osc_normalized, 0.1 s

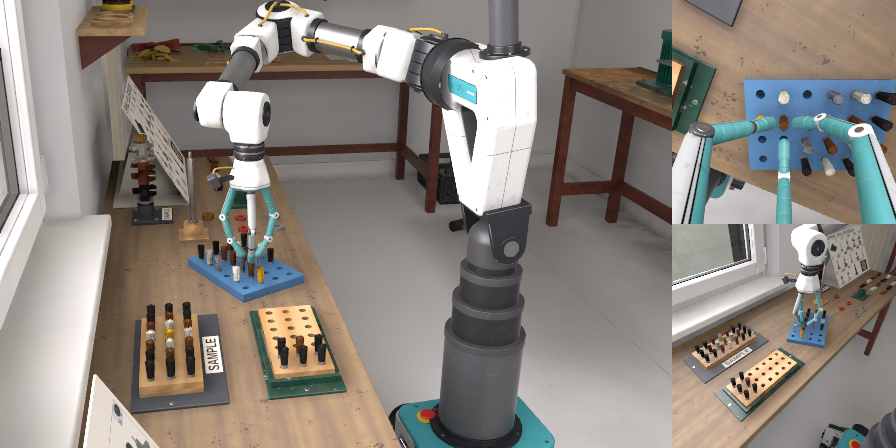R 453 -174 70, 0 0 -100, -10 -99 0, 22, tips 0 -18 200, 15 9 199, -15 9 200. Base. Camera 690 1234 700, -26 -89 -37, -96 27 2

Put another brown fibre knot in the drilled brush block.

[0.000, 0.001, -0.034, 0.000, 0.000, 0.000, 0.75, 0.000, 0.000, 0.000, 0.000, 0.000, 0.000, 0.000, 0.000, 0.000, 0.000, 0.000, 0.000]
